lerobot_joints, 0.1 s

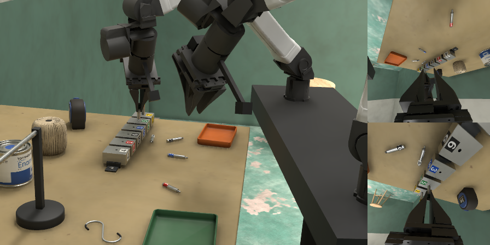R joints 26 48 63 78 118 106, 479 -144 67, 10 -48 -87, 98 21 0, 7. L joints 29 -3 121 26 74 -21, 358 98 142, 36 -52 -78, 82 57 0, 24. Camera 419 1121 461, -4 -95 -32, -100 2 4
{"right_j1.pos": 26.0, "right_j2.pos": 47.6, "right_j3.pos": 62.5, "right_j4.pos": 77.6, "right_j5.pos": 118.4, "right_j6.pos": 106.1, "right_grip.pos": 9, "left_j1.pos": 29.1, "left_j2.pos": -3.3, "left_j3.pos": 121.2, "left_j4.pos": 26.1, "left_j5.pos": 73.9, "left_j6.pos": -20.9, "left_grip.pos": 32}

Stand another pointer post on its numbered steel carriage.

{"right_j1.pos": 26.0, "right_j2.pos": 47.6, "right_j3.pos": 62.5, "right_j4.pos": 77.6, "right_j5.pos": 118.3, "right_j6.pos": 106.3, "right_grip.pos": 29, "left_j1.pos": 29.1, "left_j2.pos": -3.3, "left_j3.pos": 121.2, "left_j4.pos": 26.1, "left_j5.pos": 73.9, "left_j6.pos": -20.9, "left_grip.pos": 32}
